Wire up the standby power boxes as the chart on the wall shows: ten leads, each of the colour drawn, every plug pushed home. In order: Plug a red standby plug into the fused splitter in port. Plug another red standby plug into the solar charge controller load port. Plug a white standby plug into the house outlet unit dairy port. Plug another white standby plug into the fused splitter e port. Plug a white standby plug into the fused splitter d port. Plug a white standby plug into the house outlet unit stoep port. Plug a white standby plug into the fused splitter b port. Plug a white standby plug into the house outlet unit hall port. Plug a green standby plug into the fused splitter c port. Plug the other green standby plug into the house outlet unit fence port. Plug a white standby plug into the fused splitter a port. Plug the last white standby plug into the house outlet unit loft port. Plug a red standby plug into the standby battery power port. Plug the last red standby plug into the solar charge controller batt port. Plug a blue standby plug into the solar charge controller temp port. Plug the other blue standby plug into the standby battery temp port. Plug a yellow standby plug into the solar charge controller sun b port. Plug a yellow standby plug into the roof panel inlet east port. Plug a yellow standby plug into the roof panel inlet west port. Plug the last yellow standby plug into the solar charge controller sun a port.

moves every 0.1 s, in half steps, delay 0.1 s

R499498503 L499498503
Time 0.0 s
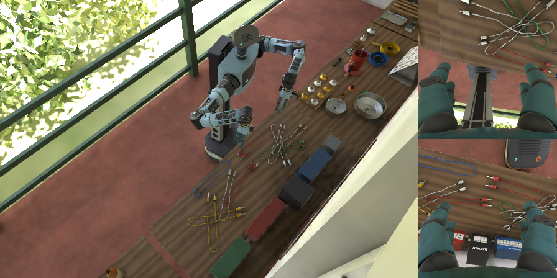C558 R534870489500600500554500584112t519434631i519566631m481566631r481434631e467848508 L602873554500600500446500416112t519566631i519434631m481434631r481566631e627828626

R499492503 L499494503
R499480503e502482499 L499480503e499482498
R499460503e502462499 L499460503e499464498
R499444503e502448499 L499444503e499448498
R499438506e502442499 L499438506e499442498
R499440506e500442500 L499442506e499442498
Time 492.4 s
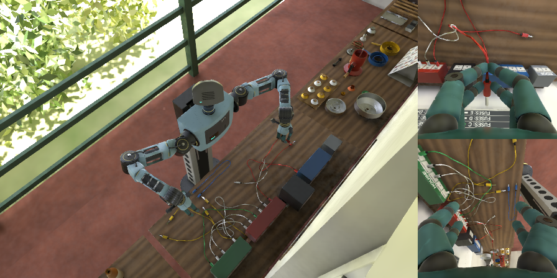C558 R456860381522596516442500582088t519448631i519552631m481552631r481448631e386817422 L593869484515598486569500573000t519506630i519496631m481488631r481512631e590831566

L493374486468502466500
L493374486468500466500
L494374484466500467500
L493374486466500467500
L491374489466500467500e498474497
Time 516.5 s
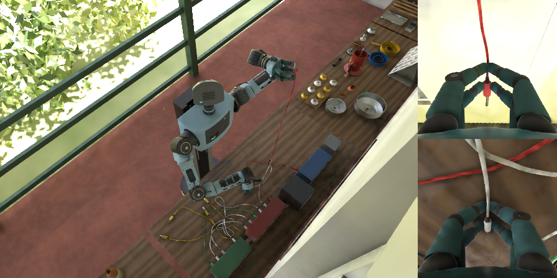C558 R538940434505600501510500401000t519494632i519507632m481514631r481487631e463882409 L583748494570485431570500571000t519506630i519495631m481488631r481512631e586810566

Rt500502498i500496497m500495498r500505498
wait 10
Rt500501500i500498499m500496499r500503499
Rt500495500i500504500m500500499r500499499
Rt500489501i500510501m500505500r500494500
Rt500488500i500512500m500506500r500493500
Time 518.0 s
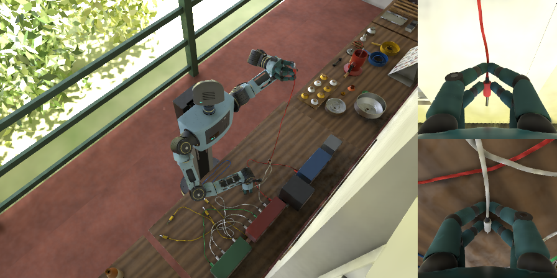C558 R538940434505600501510500401001t519491631i519509630m481513631r481487631e463882409 L583748494570485431570500571000t519506630i519495631m481488631r481512631e586810566

Ri500509500m500507500r500493500
Rt500496500i500505500m500506501r500494501
hold
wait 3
R498492501
R500480500
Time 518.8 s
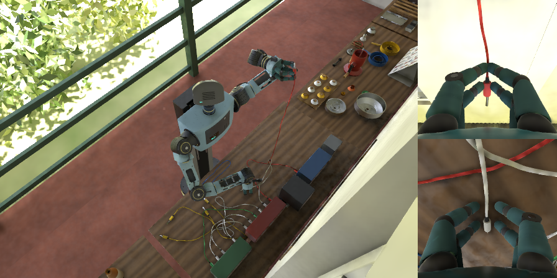C558 R538940434505600501510500401022t519481631i519519631m481520631r481480631e463882409 L583748494570485431570500571000t519506630i519495631m481488631r481512631e586810566

R503466501m500501500r500501500
R506452501m500499500
R506454501m500498500
hold
hold
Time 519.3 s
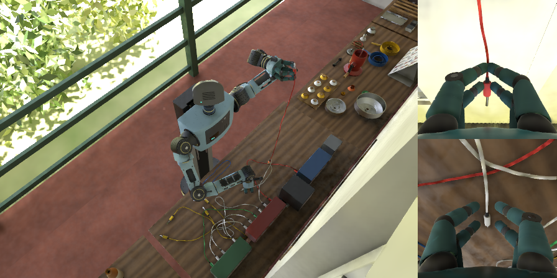C558 R539934434506600501510500401022t519481631i519519631m481521631r481480631e464881408 L583748494570485431570500571000t519506630i519495631m481488631r481512631e586810566

R498494501
hold
hold
R494508499500498500500
R492518498
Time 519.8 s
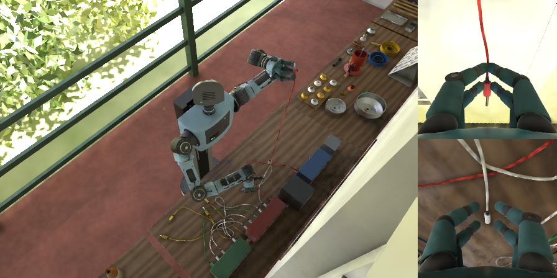C558 R540932434505600501510500401022t519481631i519519631m481519631r481480631e465881407 L583748494570485431570500571000t519506630i519495631m481488631r481512631e586810566

R491530497498496501500
R492534498
R493534500
R496528501500498500500
R496520501
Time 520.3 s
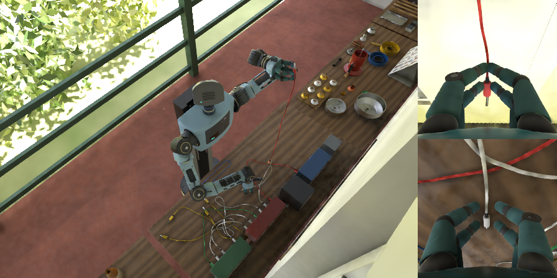C558 R539937433505600500512500401022t519481631i519519631m481519631r481480631e464882408 L583748494570485431570500571000t519506630i519495631m481488631r481512631e586810566

R497514499
R497508499
hold
hold
hold
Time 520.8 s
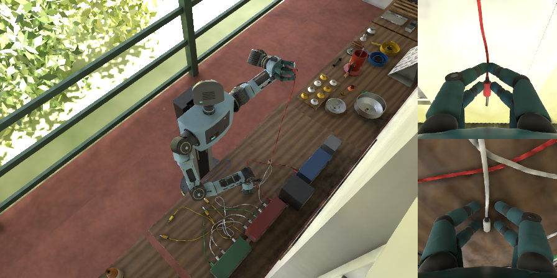C558 R538940434505600501513500401022t519481631i519519631m481519631r481480631e463883409 L583748494570485431570500571000t519506630i519495631m481488631r481512631e586810566

Rt500505500i500496500m500495500r500506500
hold
R497500499t500505500i500495500m500494500e501496494
Rt500505500i500495500m500494500r500506500
Rt500505500i500495500m500494500r500506500
Rt500505500i500495500m500494500r500506500
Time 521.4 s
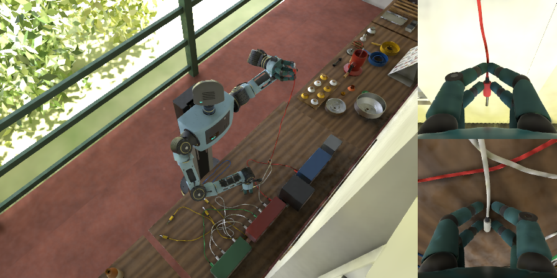C558 R538940434504600501513500401010t519488631i519513631m481513631r481486631e464882408 L583748494570485431570500571000t519506630i519495631m481488631r481512631e586810566

Rt500505500i500495500m500499499r500501499
Rt500505500i500495500
Rt500504500i500495500
Rt500501500i500497500m500498500
Rt500505497i500493496m500490496r500510496
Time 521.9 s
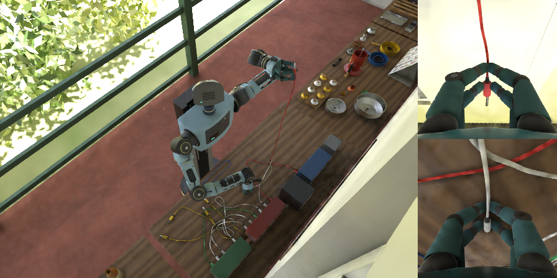C558 R538940433504600501513500401000t519494632i519508631m481513631r481487631e464882408 L583748494570485431570500571000t519506630i519495631m481488631r481512631e586810566

Rt500503498i500496497m500494498r500507498
Ri500497498
hold
hold
hold
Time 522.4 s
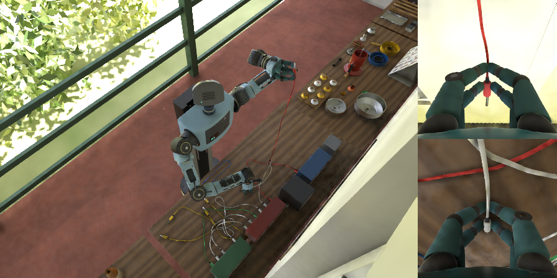C558 R538940433505600501513500401000t519495631i519507630m481512631r481488631e464882408 L583748494570485431570500571000t519506630i519495631m481488631r481512631e586810566

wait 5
Rt500501500i500498499m500496499r500504499
Rt500495500i500503500m500500499r500500499
Rt500488500i500510500m500506500r500495500
Rt500487500i500511500m500507500r500493500
Rm500507500r500493500
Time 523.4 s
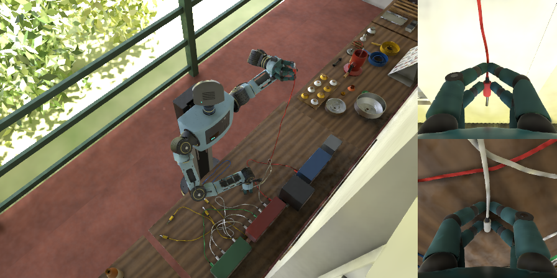C558 R538940433505600501513500401005t519489631i519511630m481514631r481486631e464882408 L583748494570485431570500571000t519506630i519495631m481488631r481512631e586810566

hold
Rr500498500
Rm500501500
Rm500499500r500501500
Rm500499500
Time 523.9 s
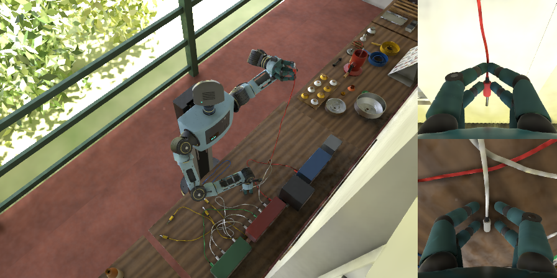C558 R538940433505600501513500401022t519480631i519519631m481520631r481480631e464882408 L583748494570485431570500571000t519506630i519495631m481488631r481512631e586810566

R498492501
R501480502
R503464501
R506452501
R504456502
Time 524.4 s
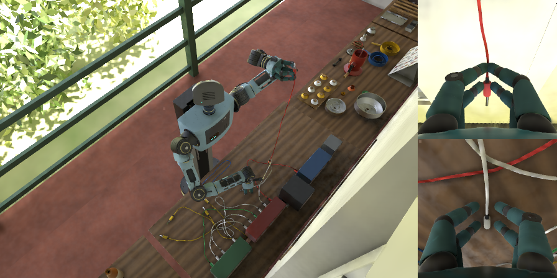C558 R539937434505600501512500401023t519480631i519519631m481519631r481481631e464882408 L583748494570485431570500571000t519506630i519495631m481488631r481512631e586810566

R503470501
hold
hold
hold
hold
L493510497501500502500
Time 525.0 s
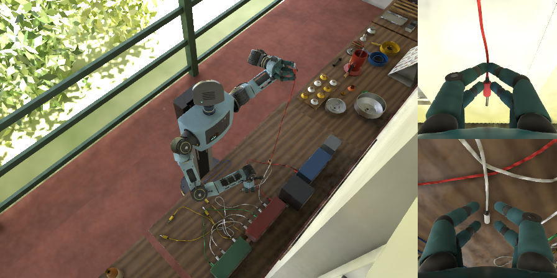C558 R540932434505600501513500401023t519480631i519519631m481519631r481481631e465881407 L583748494570485431570500571000t519506630i519495631m481488631r481512631e586810566

L493524493503500505500
L491542489509500511500
L490556485516500516500
L489566483521500520500
L488570482522500522500
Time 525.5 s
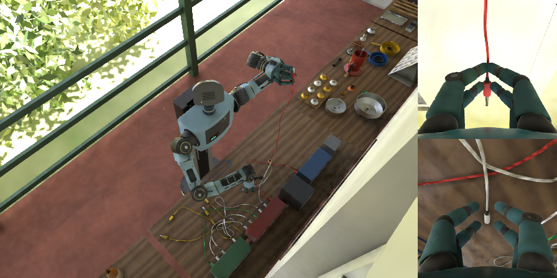C558 R540932434505600501513500401023t519480631i519519631m481519631r481481631e465881407 L583755492571493430570500571000t519506630i519495631m481488631r481512631e586810566

L489566483521500520500
L490558485518500519500
L489546488516500516500
L492536491513500513500
hold
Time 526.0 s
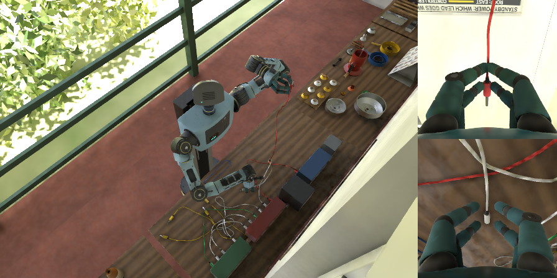C558 R540932434505600501513500401023t519480631i519519631m481519631r481481631e465881407 L581768489571511430570501571000t519506630i519495631m481488631r481512631e587810565

hold
hold
L496500501
hold
hold
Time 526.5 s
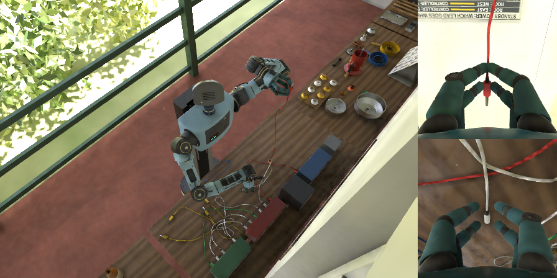C558 R540932434505600501513500401023t519480631i519519631m481519631r481481631e465881407 L581770489571515431570500571000t519506630i519495631m481488631r481512631e587810564

hold
hold
L493498497
hold
L493498497
hold
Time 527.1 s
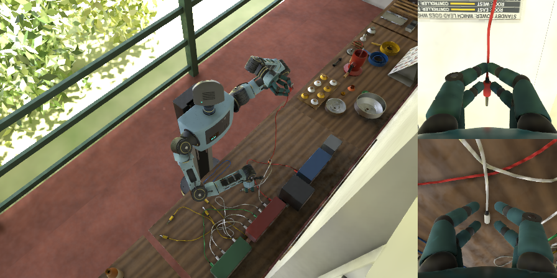C558 R540932434505600501513500401023t519480631i519519631m481519631r481481631e465881407 L581770488571515431570500571000t519506630i519495631m481488631r481512631e587810564

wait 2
R493506500
R490516499
R489526498
R492530498501500497500
R493530500
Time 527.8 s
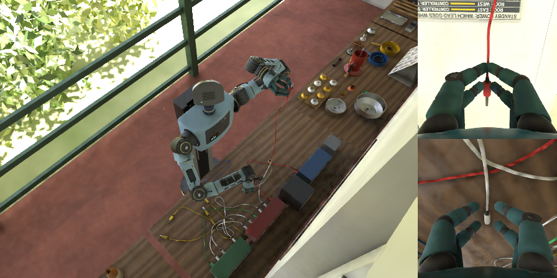C558 R539934434505600501513500401023t519480631i519519631m481519631r481481631e464881407 L581770488571515431570500571000t519506630i519495631m481488631r481512631e587810564

R496526501
R496520501
R497512499
hold
hold
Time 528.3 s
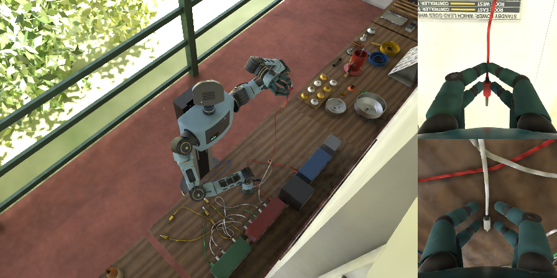C558 R538939433506600501513500401023t519480631i519519631m481519631r481481631e463882408 L581770488571515431570500571000t519506630i519495631m481488631r481512631e587810564

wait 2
R498500501t500504500i500496500m500496500r500504500
hold
Rt500504500m500496500r500504500
Rt500504500i500496500m500496500r500504500
Rt500504500m500496500r500504500
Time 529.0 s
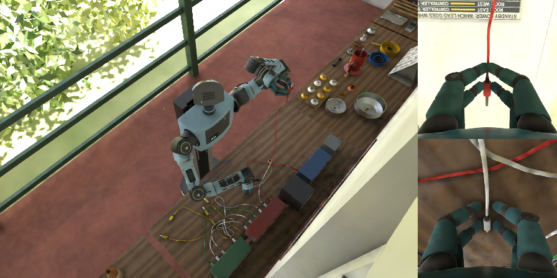C558 R538940433506600501513500401015t519484631i519516631m481516631r481484631e463882408 L581770488571515431570500571000t519506630i519495631m481488631r481512631e587810564

Rt500504500i500496500m500496500r500504500
Rt500505500i500496500m500496500r500504500
Rt500505500m500498500r500499500
Rt500505500i500496500m500501500r500499500
Rt500505500i500496501m500501500
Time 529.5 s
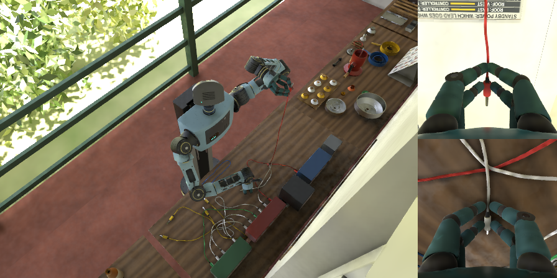C558 R538940433506600501513500401003t519491631i519511631m481512631r481487631e463882408 L581770488571515431570500571000t519506630i519495631m481488631r481512631e587810564

Rt500505500
Rt500505500i500495500
Rt500506500i500493500
Rt500505499i500492499
Rt500504498i500493498m500499500r500501500
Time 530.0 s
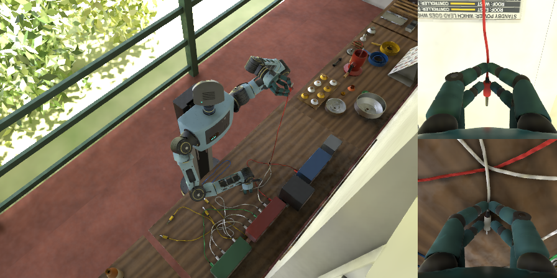C558 R538940433506600501513500401000t519495633i519509633m481513631r481487631e463882408 L581770488571515431570500571000t519506630i519495631m481488631r481512631e587810564

Rt500512494i500483491m500486495r500513495
R497500499t500519489i500472483m500475488r500524488
Rt500525485i500465476m500469482r500531482
Rt500520488i500471482m500476486r500524487
Rt500516492i500477487m500483491r500517492
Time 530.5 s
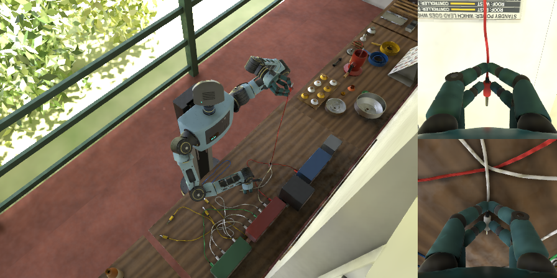C558 R538939433506600501513500401000t519496632i519507633m481509631r481490630e463882408 L581770488571515431570500571000t519506630i519495631m481488631r481512631e587810564

Rt500512494i500483491m500489495r500511495
Rt500508496i500488494m500494497r500506497
hold
hold
hold
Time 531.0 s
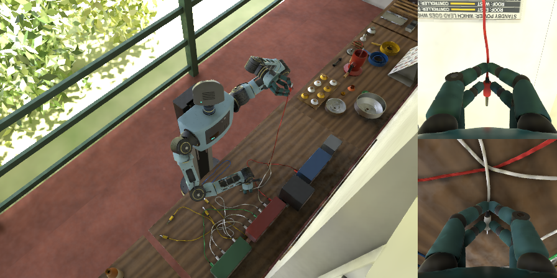C558 R538939433506600501513500401000t519497632i519508633m481510631r481490630e463882408 L581770488571515431570500571000t519506630i519495631m481488631r481512631e587810564

hold
Rr500507498
hold
hold
hold
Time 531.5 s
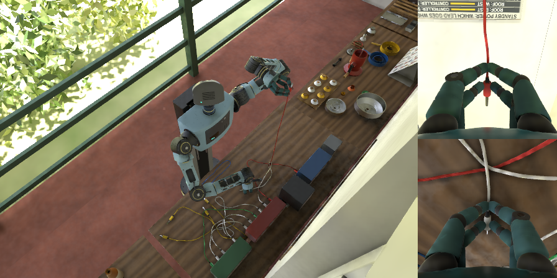C558 R538939433506600501513500401000t519497632i519508633m481510630r481490630e463882408 L580770488571515431570500571000t519506630i519495631m481488631r481512631e587810564

hold
hold
hold
hold
Rt500508497m500506500r500494500
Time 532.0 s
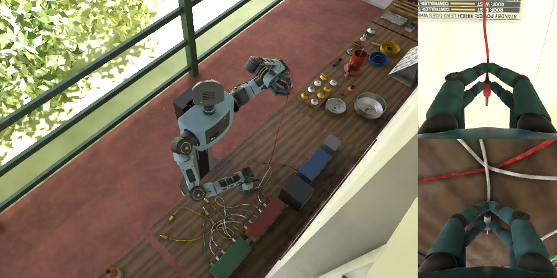C558 R538939433506600501513500401000t519497632i519508633m481510630r481490630e463882408 L581770488571515431570500571000t519506630i519495631m481488631r481512631e587810564

Rm500505499r500495499
Rm500505499r500495499
Rm500507500r500494500
Rm500504501r500496501
hold
